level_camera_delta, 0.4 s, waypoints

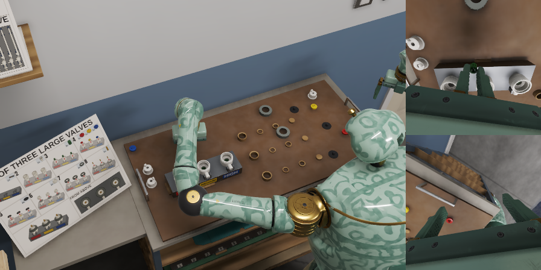R 727 1201 1154, -1 100 0, 93 1 -37, 110. L -40 1235 937, -1 100 1, 99 1 14, 15. Base. Camera 1348, 0 78 63, 100 -1 0

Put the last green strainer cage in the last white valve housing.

R500501501500500500500 L472490429499500500498 B500500500
